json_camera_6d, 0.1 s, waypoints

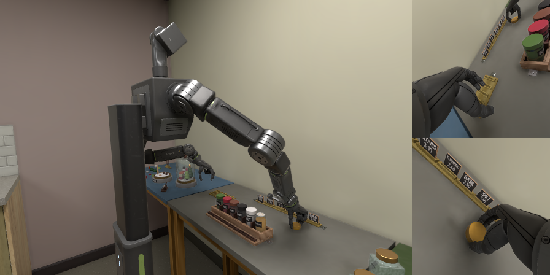R 397 386 998, 4 99 11, 83 -9 55, 38, tips 13 13 105, 20 65 105, 5 63 105, -8 34 50, -18 33 45. L 1 241 1310, 4 99 11, -100 4 -6, 45, tips 13 -10 105, 20 -68 105, 6 -68 106, -9 -34 55, -18 -33 50. Base. Camera 1341, -3 -99 -11
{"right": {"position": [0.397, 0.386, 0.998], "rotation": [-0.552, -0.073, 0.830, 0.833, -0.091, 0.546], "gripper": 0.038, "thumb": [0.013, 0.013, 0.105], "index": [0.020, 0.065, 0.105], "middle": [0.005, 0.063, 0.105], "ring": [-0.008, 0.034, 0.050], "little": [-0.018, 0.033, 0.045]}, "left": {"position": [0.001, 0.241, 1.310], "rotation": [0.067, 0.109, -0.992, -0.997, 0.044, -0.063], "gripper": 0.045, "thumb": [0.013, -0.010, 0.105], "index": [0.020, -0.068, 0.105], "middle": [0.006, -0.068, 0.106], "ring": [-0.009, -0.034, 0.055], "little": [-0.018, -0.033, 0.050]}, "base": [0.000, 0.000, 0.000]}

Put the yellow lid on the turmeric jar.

{"right": {"position": [0.395, 0.380, 0.997], "rotation": [-0.561, -0.074, 0.825, 0.827, -0.092, 0.554], "gripper": 0.023, "thumb": [0.015, 0.038, 0.099], "index": [0.019, 0.051, 0.103], "middle": [0.004, 0.052, 0.102], "ring": [-0.008, 0.034, 0.049], "little": [-0.017, 0.033, 0.045]}, "left": {"position": [0.000, 0.241, 1.311], "rotation": [0.067, 0.110, -0.992, -0.997, 0.044, -0.063], "gripper": 0.046, "thumb": [0.013, -0.010, 0.105], "index": [0.020, -0.067, 0.105], "middle": [0.006, -0.069, 0.105], "ring": [-0.009, -0.034, 0.056], "little": [-0.018, -0.032, 0.050]}, "base": [0.000, 0.000, 0.000]}
